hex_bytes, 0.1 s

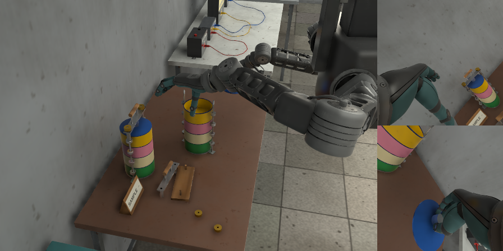R 207 937 1674, -2 93 37, -99 -7 10, 21, tips 15 28 124, 23 63 125, 6 64 125, -10 43 56. L -41 650 1042, -41 91 11, 79 41 -46, 96, tips 15 12 123, 21 -106 124, 4 -106 125, -13 -107 122. Base. Camera 1125, -1 58 81, 100 1 0

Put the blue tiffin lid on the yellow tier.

8438BB7197C1813758F10800800800800800800800800800800800800800800800800800800000800800800800800800800800800800800800800800800
